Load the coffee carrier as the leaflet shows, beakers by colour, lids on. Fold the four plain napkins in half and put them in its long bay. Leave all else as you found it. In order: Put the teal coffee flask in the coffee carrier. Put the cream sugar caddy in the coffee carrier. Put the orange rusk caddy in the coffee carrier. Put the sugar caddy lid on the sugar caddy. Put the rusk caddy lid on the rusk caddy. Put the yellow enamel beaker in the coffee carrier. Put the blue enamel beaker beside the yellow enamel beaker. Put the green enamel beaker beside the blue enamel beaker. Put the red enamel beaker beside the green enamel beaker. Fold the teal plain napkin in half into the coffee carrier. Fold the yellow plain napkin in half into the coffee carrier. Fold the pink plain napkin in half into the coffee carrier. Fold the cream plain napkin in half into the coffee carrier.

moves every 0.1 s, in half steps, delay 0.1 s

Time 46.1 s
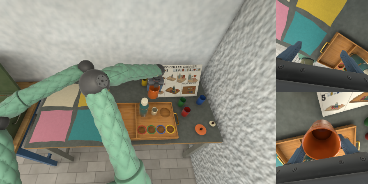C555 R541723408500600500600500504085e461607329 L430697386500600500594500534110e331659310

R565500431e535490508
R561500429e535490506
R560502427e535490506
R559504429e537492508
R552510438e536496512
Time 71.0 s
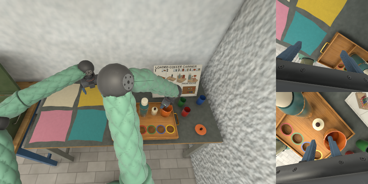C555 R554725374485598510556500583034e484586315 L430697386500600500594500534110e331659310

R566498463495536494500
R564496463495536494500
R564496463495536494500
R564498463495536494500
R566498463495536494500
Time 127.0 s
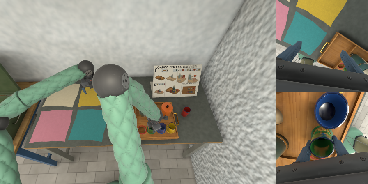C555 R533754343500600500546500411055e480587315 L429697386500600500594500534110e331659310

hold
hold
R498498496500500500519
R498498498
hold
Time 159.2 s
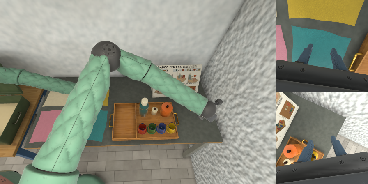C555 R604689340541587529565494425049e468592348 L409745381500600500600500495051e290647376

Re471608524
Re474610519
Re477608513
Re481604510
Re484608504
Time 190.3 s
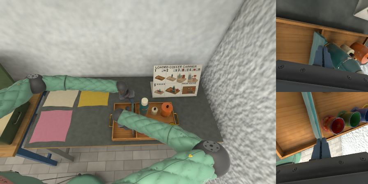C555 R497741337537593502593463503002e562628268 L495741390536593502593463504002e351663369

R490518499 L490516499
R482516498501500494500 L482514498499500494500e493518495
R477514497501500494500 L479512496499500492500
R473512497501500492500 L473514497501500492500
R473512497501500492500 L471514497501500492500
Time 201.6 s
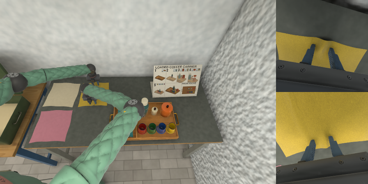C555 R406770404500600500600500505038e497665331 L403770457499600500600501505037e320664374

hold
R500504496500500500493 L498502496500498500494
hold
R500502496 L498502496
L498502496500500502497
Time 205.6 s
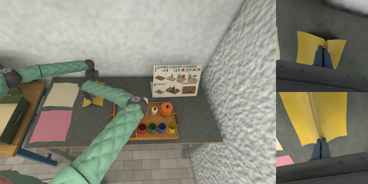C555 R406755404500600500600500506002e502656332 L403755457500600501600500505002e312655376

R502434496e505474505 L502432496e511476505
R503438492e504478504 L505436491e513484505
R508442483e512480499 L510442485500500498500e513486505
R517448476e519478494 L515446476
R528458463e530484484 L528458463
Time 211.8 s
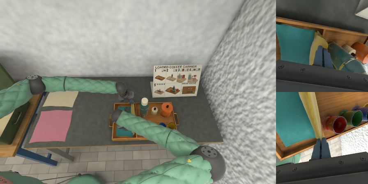C555 R495743337538592502592462503002e562637266 L493743389538593501592462503002e348665370

R476514499499500492500 L474514499499500492500
R473514497499500492500 L471514497501500492500
R471514497501500492500 L471512497501500490500
R471512497501500490500 L471512497501500490500
R471514497501500490500 L471514497501500490500
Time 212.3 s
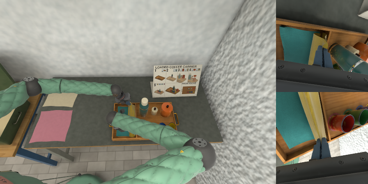C555 R489747337544590502590456503002e557640275 L487747389545589501589455503002e338670370

R471516497501500490500 L471516495501500490500e475522495
R471518495501500490500 L471514497499500490500
R469516496501500490500 L470516498499500490500
R470516498501500490500 L471518497501500490500
R470516498499500490500 L470518498501500490500
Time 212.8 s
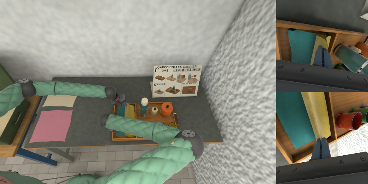C555 R482752336552585502585448503002e551646285 L480752389552585501585448503002e328675369

R471518497499500490500e467520546 L471516497501500490500
R471518497501500490500 L471518495501500490500
R473518497501500490500 L471518497501500490500
R471518497501500490500 L471516497501500490500
R473518497501500492500 L473518497501500490500
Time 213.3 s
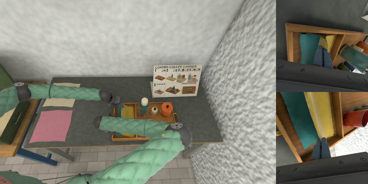C555 R475757336560580502580440503002e543652295 L473757389560580502580440502002e318681367

R473516497501500492500 L475518497501500492500e483516492
R482510498499500494500 L480510498499500494500
R486506498500500496500 L486506498500500496500
hold
R496500496500500498500
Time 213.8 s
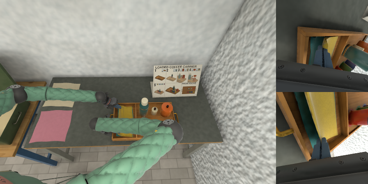C555 R470761336564577502577436503002e539656299 L469761388564577501577436502002e314683365

hold
hold
R498496498500500500515 L496496498500498500515
R500494498
L496496496
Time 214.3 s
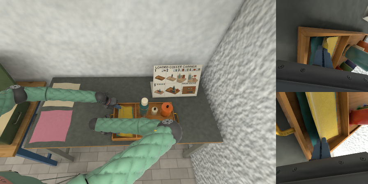C555 R470761336564577502577436503002e539656300 L468761389564577502577436503014e313683365

R498496498 L496494496
R492492499 L492490497
R486486498 L488484497
R480478498 L479478496
R473472497500500502503 L473472497500500502503
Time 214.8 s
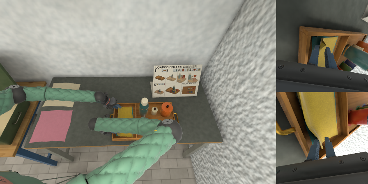C555 R469759336564577502577436503017e538656300 L467759388564577502577436503017e311682366

R468464498501500506500e493488513 L468466498501500506500
R467460496499500510509e499482508 L467458496499500510507
R466452498500500516500 L463452496500500516500
R463448496501500522508 L463446496501500522508
R465444496499500526500 L467444496499500526500e513442527
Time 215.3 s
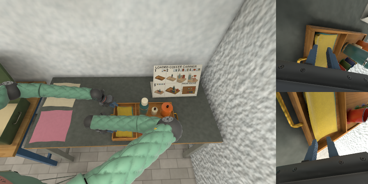C555 R461750336557582502582443503034e540652300 L459750388557582502582443503034e306673369

R470446498499500526506 L469444496497500529506e521436528
R476452499499500524500 L475452497499500526500
R480464498498500520500 L480462498498500520500
R488480497499502512500 L488480497499500512500
hold
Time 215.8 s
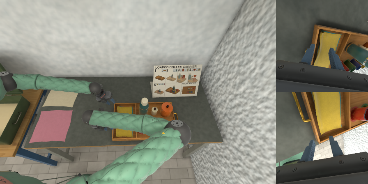C555 R455739335538592501592461503040e545647294 L453739388539592502592461504040e308661374

R496496498
hold
hold
hold
hold
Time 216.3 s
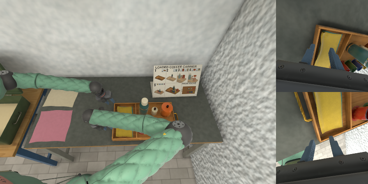C555 R455738335538593501593462503040e546647294 L453739388538593502593462504040e309661375

R498500498
R498500498
hold
hold
R490496497500500502500 L490496497500500502500
R477496497 L479496494
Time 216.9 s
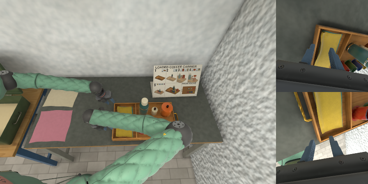C555 R454739335537593501593463503040e545648294 L452739388537593502593463504040e308661375

R459498495500498504500e479506527 L461496494498500504500
R443498495498498504500 L443498495498500504500
R423496493499500508500 L423498495499500508500
R408498491499500508503 L408500491499500510503e443486497
R402498487501500510500 L400498489499500510500e437482495
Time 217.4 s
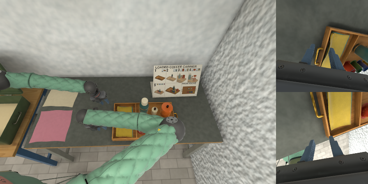C555 R439739334532595501595468503040e537652303 L437739386532595501595468504040e296658374

R398498488501500510500 L396498490499500510500e431482492
R398498490499500512500 L398498490499502510500e432488488
R398498490499500510500 L400496490499502510500e432486486
R396500488499500510500 L396498490499500512500e432484484
R394500488499500510500 L396498490499500512500e436482483
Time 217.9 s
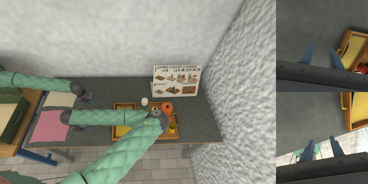C555 R413739332524597501597476503043e521661316 L411739384523597501597477504043e276653371

R398498490499500512503 L400498490499500510503e435482481
R398498490499498512500 L396498490499500510500e435484477
R400498490501498512500 L398498490499500512500e435484475
R402498487501500510500 L402498489499500512500e439484475
R402498487499500510500 L402498489499500512500e438484473
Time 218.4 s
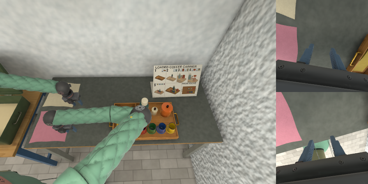C555 R387739329515599501599485504046e503670326 L385739382514599500599486504046e257647364

R400496488499500512500 L400496490499500512500e436484469
R398498488499500512503 L400496488499500510500e438482467
R400500488499500512500 L400498488499500510503e440482465
R404500489499500510500 L404500489499500510500e441482465
R408502491501500510500 L408502491499500510500
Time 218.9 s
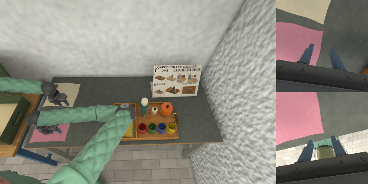C555 R360739327505600500600495504049e482678332 L358739380506600500600494504049e239642354

R416510490501500508500 L416510490499500510500
R425518493501500508500e437524509 L425518493501500508500
R439526493 L437526493501500506500
R447532494 L447532496
R459532495500500502500 L459532497
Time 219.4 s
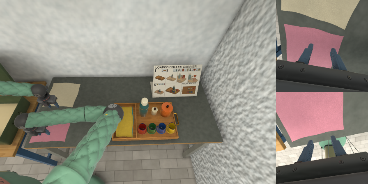C555 R341745326501600500600499504049e466685334 L339745379500600500600500504049e228641345

R471528497 L471528495
R481520496 L481520496e498504496
R490512497 L492510497
R498504498 L498502498
L500500496
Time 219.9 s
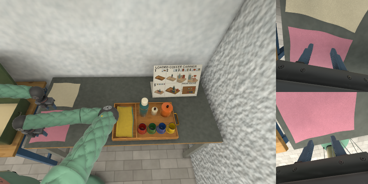C555 R336750326500600500600500504049e462688334 L335750379500600500600500504049e226642343

hold
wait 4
R504496498 L504496498
hold
R504498498 L504498498
hold
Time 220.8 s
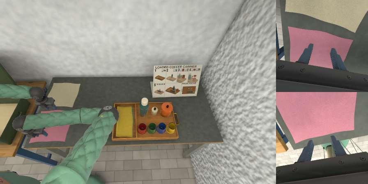C555 R337750326500600500600500504049e462688333 L335750379500600500600500504049e226642343

hold
R502504498 L502504498
R502514498 L502512498
R502528498 L502528496
R500538500 L502538496
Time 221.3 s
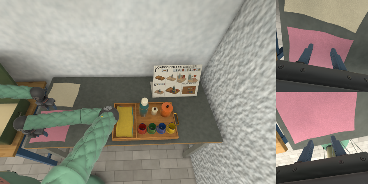C555 R337753326500600500600500504049e462689333 L335752379500600500600500504049e227644344

R500546500e495514493 L500546496
R500546500 L500544498
R502542500 L500540498
R502536498 L502536498e517518510
R502528498 L502528498e515512510
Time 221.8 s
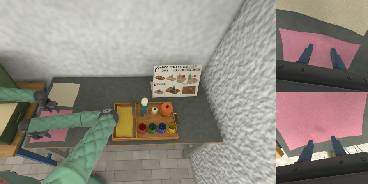C555 R337764326500600500600500504049e461693330 L335764379500600500600500504049e230649345

R502524498 L502524498
R502518498 L502518498
R502510498 L502510498
hold
R500500498
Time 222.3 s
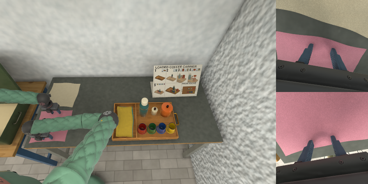C555 R337770326500600500600500504049e461695329 L335770379500600500600500504049e231651345

hold
hold
L500498496
R502498498 L502500496
R502500498 L502502498
R502504498 L502502498
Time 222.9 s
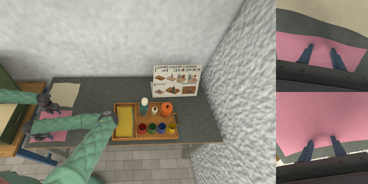C555 R337770326500600500600500504049e461696329 L335770378500600500600500504049e231651345

R502504498 L500502498
R502504498 L500504498
R502504498500500500495 L500502498500500500495
hold
R502502498
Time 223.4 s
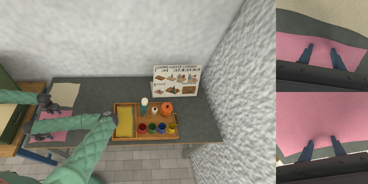C555 R337770326500600500600500504047e461696329 L335770379500600500600500504047e231651345

hold
R502502498500500500493 L502502498500500500493
hold
R502502498502500500493 L502502498500500500493
hold
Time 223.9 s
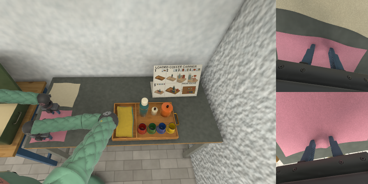C555 R337770326500600500600500504032e461696329 L335770379500600500600500504033e231651345

R502502498500500500493 L502502498500500500492
hold
R502502498500500500493 L502502498500500500493
hold
R502504498500500500493 L500500498500500500493
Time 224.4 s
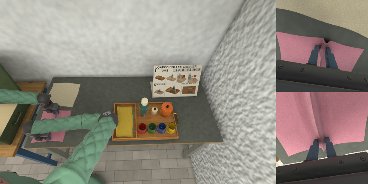C555 R337770326500600500600500504020e461696329 L335770379500600500600500504019e231651345

R502502498
R502502498500500500495 L500502498500500500495
hold
R502502498502500500497
hold
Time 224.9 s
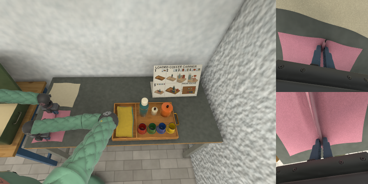C555 R337770326500600500600500504002e461696329 L335770379500600500600500504008e231651345

hold
R502504498
hold
R502502498
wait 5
R502504498
hold
R502502498
hold
hold
hold
hold
R502504498
hold
R502502498
hold
hold
hold
R502504498
hold
R502502498
hold
hold
hold
R502504498
hold
R502502498
hold
hold
hold
R502504498
hold
R502502498
hold
hold
R502504498
hold
R502502498
hold
hold
hold
R502504498
hold
hold
R502502498
hold
hold
hold
R502504498
hold
hold
hold
L500500498
hold
hold
hold
L502496498
hold
hold
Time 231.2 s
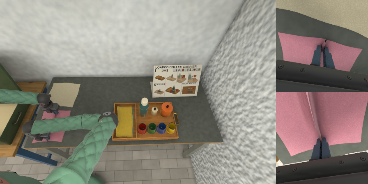C555 R337770326500600500600500505002e461696328 L335770379500600500600500504008e231651345

hold
L502498498500500500507
hold
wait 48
L500496498500500500492
L500496498500500500492
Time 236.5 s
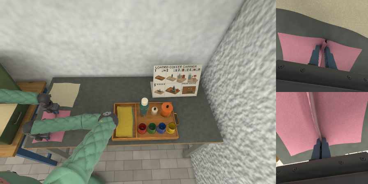C555 R337770326500600500600500504002e461696328 L335770379500600499600500504015e231651345

L502498498500500500492
L502498498
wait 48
R502500498 L502494498
R502494498 L502490498
R502484498 L502482498502500502500
